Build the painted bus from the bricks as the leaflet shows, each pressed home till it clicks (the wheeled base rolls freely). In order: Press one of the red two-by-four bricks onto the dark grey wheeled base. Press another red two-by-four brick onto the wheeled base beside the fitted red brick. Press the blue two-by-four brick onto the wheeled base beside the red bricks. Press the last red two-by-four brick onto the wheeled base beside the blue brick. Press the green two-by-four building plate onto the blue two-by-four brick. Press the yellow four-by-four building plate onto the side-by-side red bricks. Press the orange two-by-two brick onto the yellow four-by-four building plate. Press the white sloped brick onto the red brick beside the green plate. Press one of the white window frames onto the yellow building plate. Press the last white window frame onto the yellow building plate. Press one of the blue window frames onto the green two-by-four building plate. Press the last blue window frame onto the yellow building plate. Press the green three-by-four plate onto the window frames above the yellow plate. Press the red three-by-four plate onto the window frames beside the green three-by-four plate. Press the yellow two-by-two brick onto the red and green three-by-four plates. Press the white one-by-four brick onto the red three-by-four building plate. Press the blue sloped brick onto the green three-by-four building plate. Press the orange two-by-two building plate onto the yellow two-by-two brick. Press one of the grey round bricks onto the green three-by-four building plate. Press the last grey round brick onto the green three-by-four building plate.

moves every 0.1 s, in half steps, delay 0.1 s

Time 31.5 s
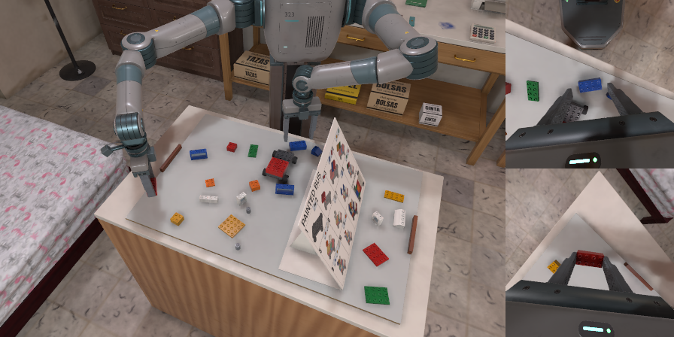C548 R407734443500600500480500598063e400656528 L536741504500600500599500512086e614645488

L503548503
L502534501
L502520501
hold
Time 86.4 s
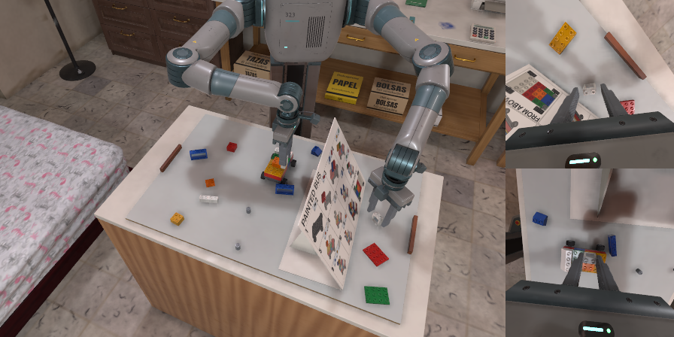C548 R520729466500600500460500409031e441653497 L593744417500600500550500413054e628649490

R497504503 L500500503500500500460
R500506503 L500498503500500500460
R500510503499500502500 L500498503500500500490
R500514503 L500498503500500500490
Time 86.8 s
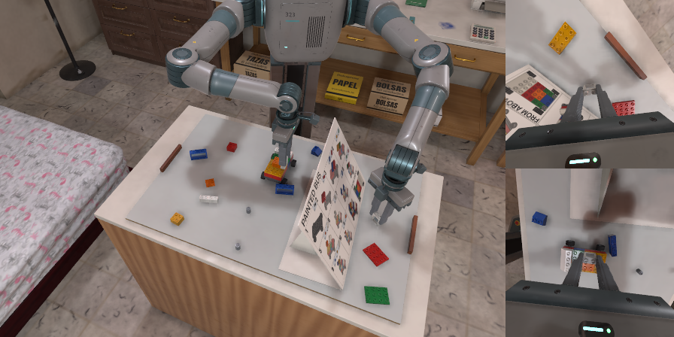C548 R520729466500600500460500409031e441653497 L593745417500600500550500413031e627650490

L500498503500500500490
L499496502
L499482502
L499464502
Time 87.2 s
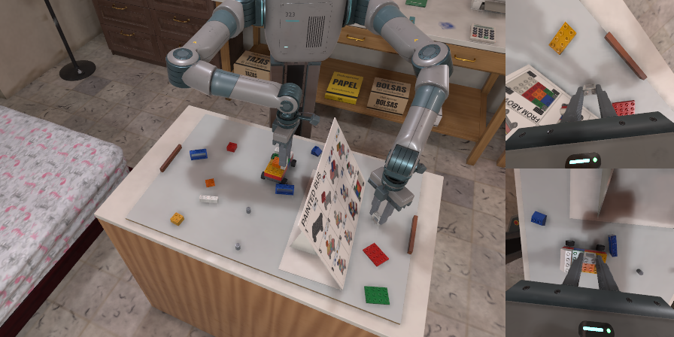C548 R520730466500600500460500409031e441653497 L593744417500600500550500413031e627650490

L500428503
R500510503 L500404503
L500416503
L499450504500500500500
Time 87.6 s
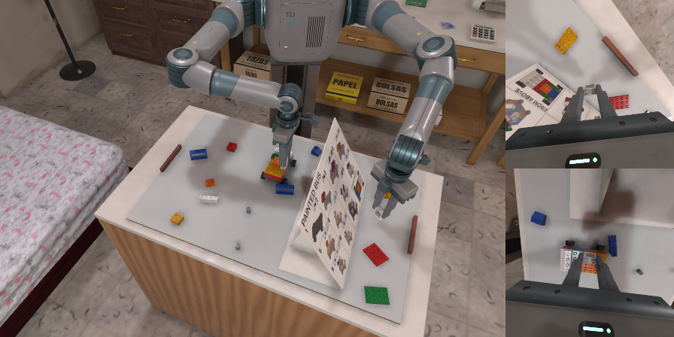C548 R520730466500600500460500409031e441653497 L593732417500600500550500413031e629642491

L500480503
hold
hold
hold
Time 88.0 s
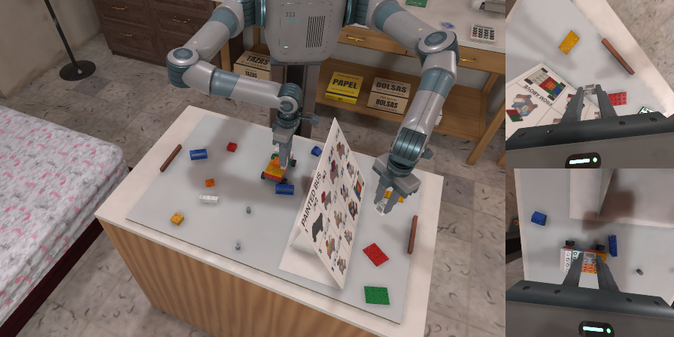C548 R520730466500600500460500409031e441653497 L592730417500600500550500413031e629641491

hold
hold
L499498502
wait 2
R499504502 L497472503
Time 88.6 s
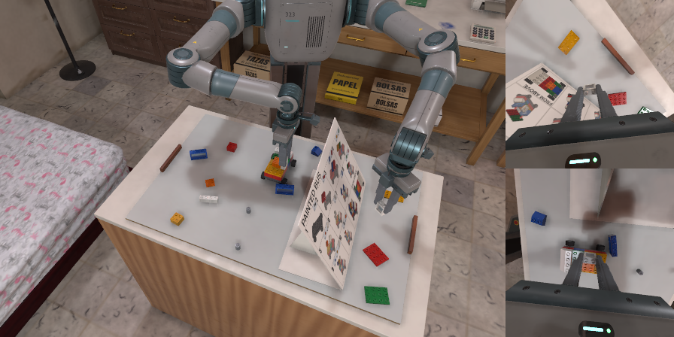C548 R520730466500600500460500409031e441653497 L592730417500600500550500413031e629641491

R499500502 L499442504500502500500
R500498503 L500404510500506500500
R500498503500500500510 L498380519500510500500
L496368533500512500500
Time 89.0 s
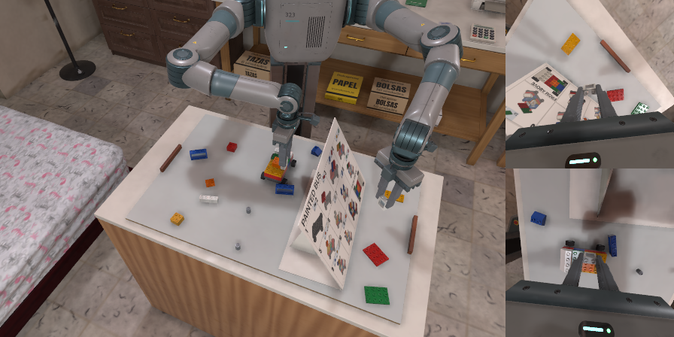C548 R520730466500600500460500409041e441653497 L592718417500600500547500412031e631634493

L496368549500516500500e521418528
L492382573500518500500
R500492503 L491402596501520498500
R497470503 L489438618503524500500
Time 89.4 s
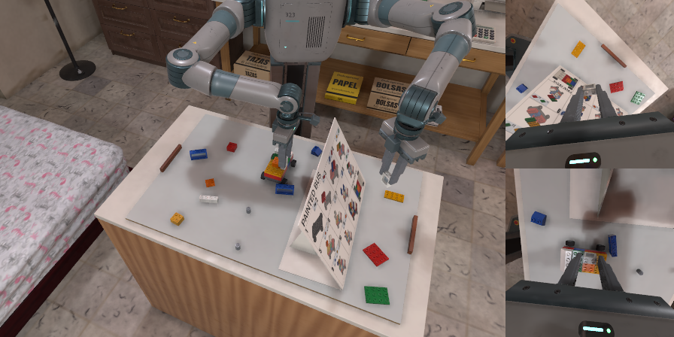C548 R520730466500600500460500409041e441653497 L591698427500600499539499408031e637619499

R489448507500502500500 L486470631503526500500
R455446517500508500500 L484496639502528501500
R416460530500514500540 L484512642502528501500
R383484539500526500540e397488556 L482522645502530501500
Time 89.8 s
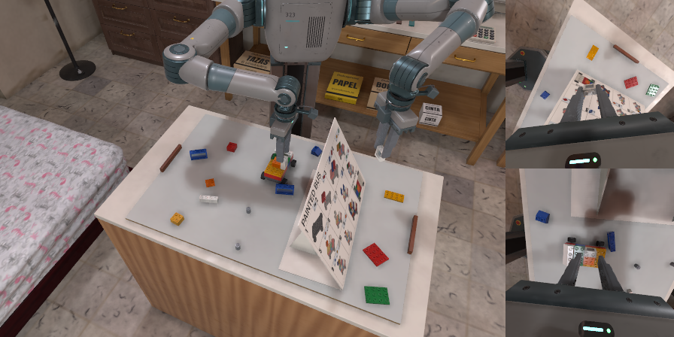C548 R515723468500600500456500410055e435649500 L589695448500600499525499403031e649612508

R368504544500534500531 L477524644503532500500
R364518546500544500500 L467528641503532500500
R364524546500552500500 L455530634503532500500
R365528547500558500500 L435534620502532501500e482494493
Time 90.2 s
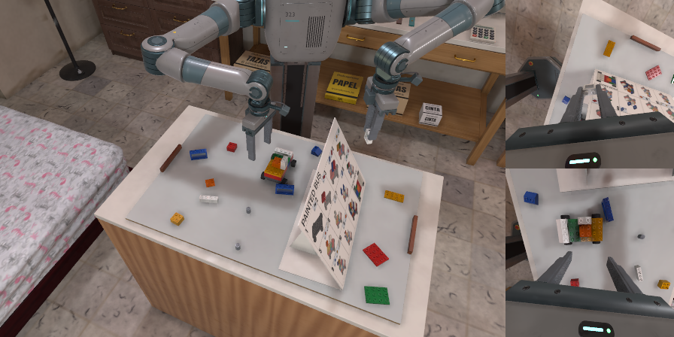C548 R493724475500600499438499422086e417650512 L584699470500600499508499400031e655610512

R365530547500562500500 L415534601502532501500
R365530547500562500500 L394534573502532501500
R367528546500562500500 L377532546502532501500
R365528545502560501500e418512606 L367530517502530501500
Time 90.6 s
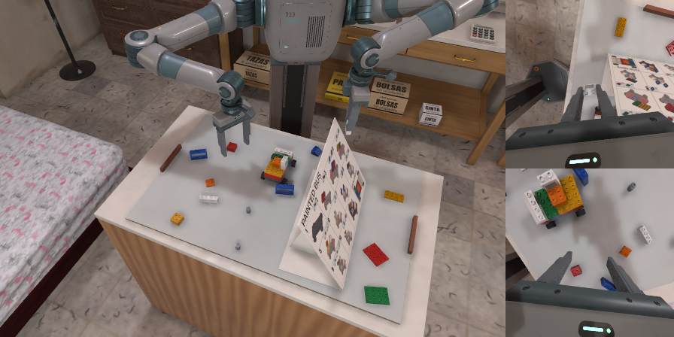C548 R471729482500600499415500447086e400654528 L569705483500600500490500401031e646609507

R367528546502558501500e424510608 L363528496502528501500
R372528545502552501500e432510608 L363526484500528500500
R382526543500544500500e442510602 L365524475499526502500
R403520537500534500500 L365522472499524502500
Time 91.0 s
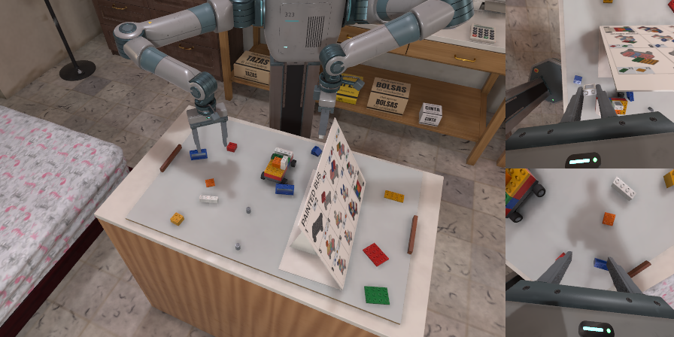C548 R450734489500600500403500475086e388655546 L547710481501600501474501403031e625613498

R425514529500524500500 L365522469499522502500
R454508519 L365524469499518502500
L368528469499516502500
R492500504 L375532470497512503500
